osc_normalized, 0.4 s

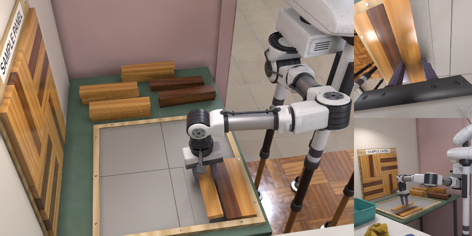R 614 274 59, -13 2 -99, 98 -12 -13, 44. Base. Camera 904 984 977, -20 -72 -67, -96 27 0

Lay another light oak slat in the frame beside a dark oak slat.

[-0.048, 0.001, -0.114, 0.002, -0.015, 0.007, 0.36, 0.000, 0.000, 0.000]
